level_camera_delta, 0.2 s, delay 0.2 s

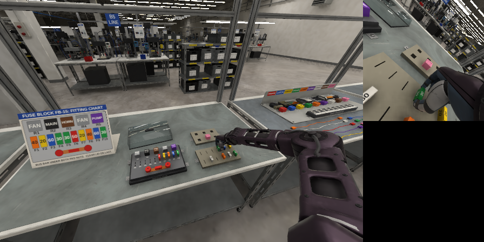R 224 559 505, 0 100 0, -26 0 97, 15, tips 13 20 105, 12 58 106, 6 37 62, -9 33 56, -18 33 50. Base. Head -14 35. Camera 598, 0 58 81, 100 0 0

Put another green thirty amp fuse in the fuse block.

R500490500500500500485t503530489i506469487m500500495r500500497l501501497 B500500500 E499500
